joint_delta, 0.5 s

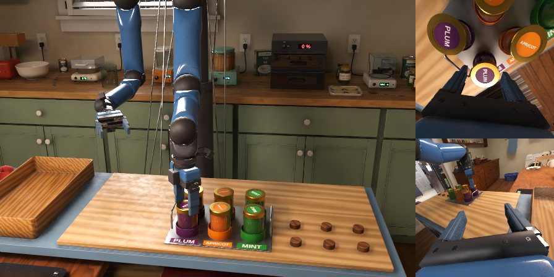R joints -34 -10 98 75 -38 101, 392 158 186, 31 93 -17, 95 -32 0, 86. L joints 50 37 54 0 -90 -60, 446 649 108, 0 1 -100, 17 98 1, 74. Torso joints 788. Base. Camera 1114 1539 731, -60 -71 -36, -76 65 -2

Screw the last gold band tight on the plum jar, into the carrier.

R500501500500500500500 L500418749500333500500 B500500500
